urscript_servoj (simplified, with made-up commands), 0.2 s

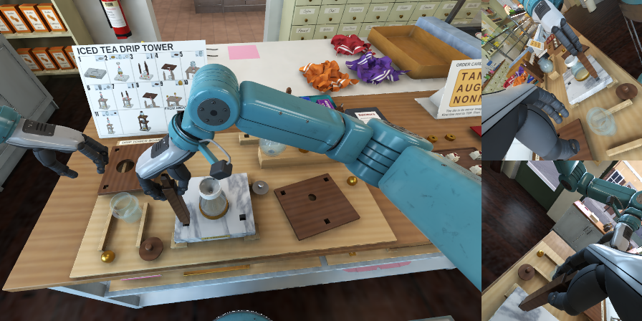R joints 76 8 -69 102 73 -74 -5, 388 107 956, 0 0 -100, -1 100 0, 16, tips 15 32 124, 24 63 125, 7 63 125. L joints 46 57 -24 101 95 -86 -47, 469 303 944, 0 0 -100, -27 96 0, 39, tips 15 -20 124, 24 -74 125, 6 -74 126. Torso joints 271. Base. Camera 158 -7 1320, 63 -6 -78, -10 -100 0
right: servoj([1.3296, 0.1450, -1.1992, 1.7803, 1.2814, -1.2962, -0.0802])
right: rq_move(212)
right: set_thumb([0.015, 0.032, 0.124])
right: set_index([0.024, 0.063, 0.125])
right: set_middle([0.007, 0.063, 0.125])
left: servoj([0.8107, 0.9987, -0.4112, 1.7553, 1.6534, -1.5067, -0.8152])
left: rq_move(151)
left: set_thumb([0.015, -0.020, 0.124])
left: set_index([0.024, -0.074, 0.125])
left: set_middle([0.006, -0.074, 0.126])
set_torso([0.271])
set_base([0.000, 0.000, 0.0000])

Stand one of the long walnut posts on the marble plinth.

right: servoj([1.3208, 0.1444, -1.2021, 1.7776, 1.2737, -1.2837, -0.0856])
right: rq_move(252)
right: set_thumb([0.019, 0.056, 0.115])
right: set_index([0.022, 0.050, 0.121])
right: set_middle([0.005, 0.051, 0.119])
left: set_thumb([0.015, -0.019, 0.124])
left: set_index([0.024, -0.073, 0.125])
left: set_middle([0.006, -0.074, 0.125])
